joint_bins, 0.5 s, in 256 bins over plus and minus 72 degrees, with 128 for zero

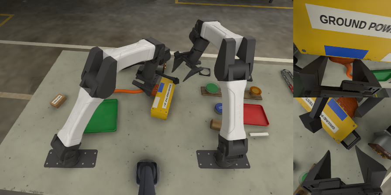R joints 7 46 57 87 69 54, 444 -158 75, -21 33 -92, 75 65 6, 75. L joints 44 48 57 80 102 113, 391 -23 23, 7 21 -98, -93 36 1, 70. Camera -88 0 635, 58 0 -82, 1 -100 0

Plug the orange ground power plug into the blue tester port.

131 127 136 128 128 120 253 129 129 125 123 130 99 201
